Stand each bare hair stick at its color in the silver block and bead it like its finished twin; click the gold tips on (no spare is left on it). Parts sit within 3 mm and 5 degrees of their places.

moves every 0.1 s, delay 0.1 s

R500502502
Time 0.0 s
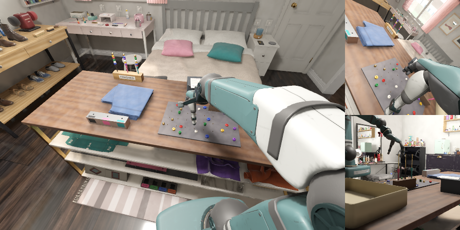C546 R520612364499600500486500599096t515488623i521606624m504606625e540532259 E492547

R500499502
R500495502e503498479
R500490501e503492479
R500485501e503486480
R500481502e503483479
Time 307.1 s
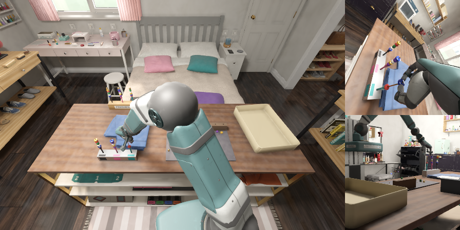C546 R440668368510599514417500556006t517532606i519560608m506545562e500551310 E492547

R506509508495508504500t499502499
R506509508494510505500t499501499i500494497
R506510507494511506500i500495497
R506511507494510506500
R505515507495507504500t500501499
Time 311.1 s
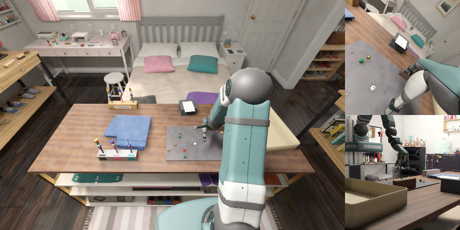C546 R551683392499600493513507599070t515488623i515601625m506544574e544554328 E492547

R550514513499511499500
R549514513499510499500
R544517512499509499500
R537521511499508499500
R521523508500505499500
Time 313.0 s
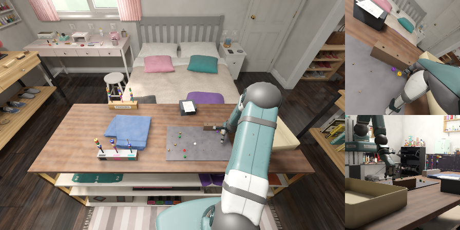C546 R583699399497600492533509594070t515488623i515601625m506544574e563570338 E492547

R491516510500499499500
R491516509
R493510505
R495505503
Ri500505498
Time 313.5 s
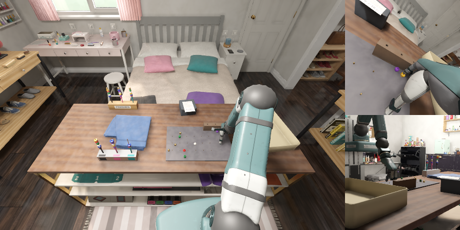C546 R582704400497600492532508594070t515488623i515601625m506544574e563574341 E492547

Ri500506498
hold
Ri500506498
hold
R494502501
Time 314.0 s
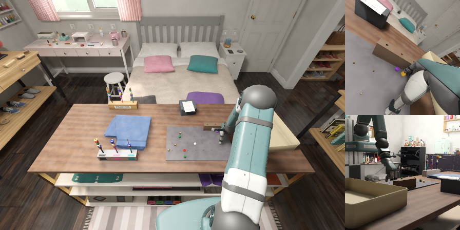C546 R582704400497600492532508594072t516488623i515607623m506544574e563574341 E492547

R493503498i500498501
R492502494
R491502492i500497501
R491501494i500497501
R492500497
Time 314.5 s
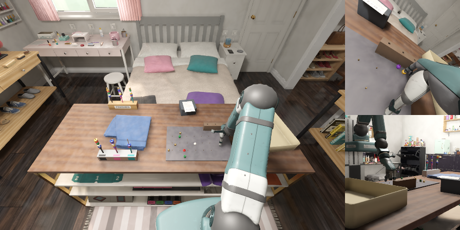C546 R580704396497600492532508594072t516488623i515606623m506544574e562572340 E492547

R494495500
R495491502i500501500
R495493503
hold
hold
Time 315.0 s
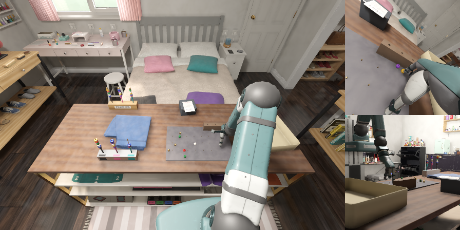C546 R580701395497600492532508594072t516488623i515606624m506544574e562570338 E492547

hold
R496501505500504502500t500508501i500496501
R497500506502508504500t500516501i500488502
R499500507503512505500t500515499i500487501
R500499508504514506500t499512494i499492499
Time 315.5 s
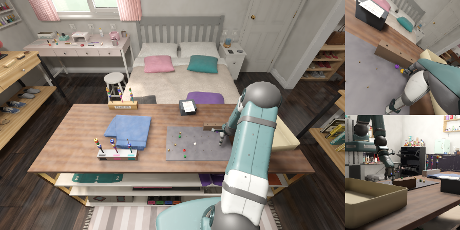C546 R580700395493600494539508592056t516498624i516595627m506544574e563570338 E492547

R500499509505515506500t500511487i500497498
R500499509506515506500t501511484i500493489
R500499508507515506500t501512487i501488482
R500499508507514506500t501513493i501489483
R500500508508514506500i501491490
